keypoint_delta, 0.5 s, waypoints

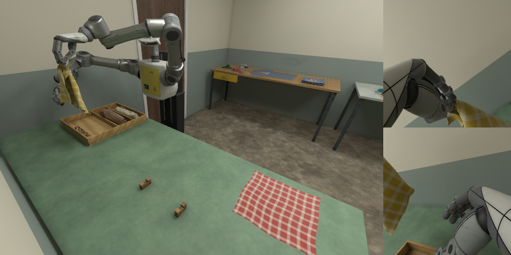R -717 388 969, 61 63 -48, -52 -14 -84, 53, tips 13 16 134, 25 86 135, 7 86 135, -12 86 131. L -573 141 815, -27 91 -31, 59 41 69, 0, tips 19 -50 131, 26 -62 137, 6 -50 132, -12 -51 132. Base. Camera 1410, 1 50 87, 100 -3 0

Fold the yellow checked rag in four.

R499500500502501504497500497t500500500i500499500m500500500r500500500 L499501501499499498499499498t502479489i495522491m500500499 B486530500
